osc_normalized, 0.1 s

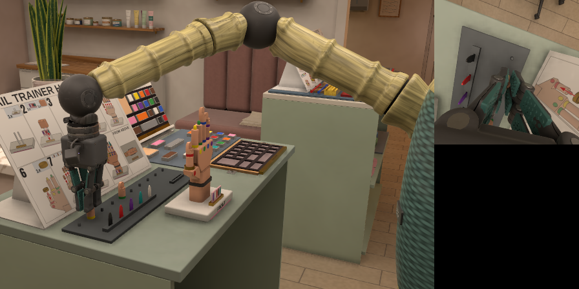R 841 50 50, -1 0 -100, 99 -14 -1, 7. Camera 367 899 481, 21 -93 -30, -97 -23 2

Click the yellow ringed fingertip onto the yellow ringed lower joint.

[-0.035, -0.016, 0.077, 0.000, 0.000, 0.000, 1.00]
